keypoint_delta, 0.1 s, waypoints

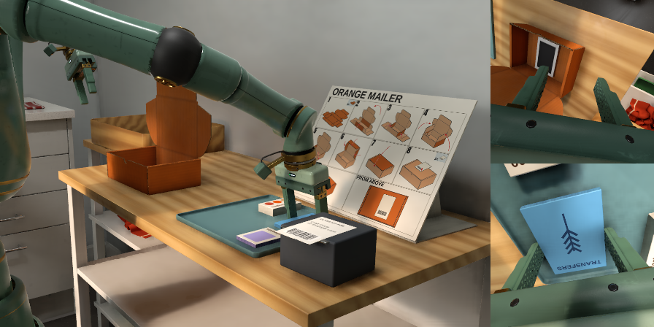R 128 356 1073, 15 98 11, -61 1 79, 79. L -446 149 1560, 32 86 -40, -55 51 66, 60. Base. Camera 375, 0 22 98, 100 0 0

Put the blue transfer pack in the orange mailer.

R500475500496499505502499497 L500500500500500500500500500 B500500500
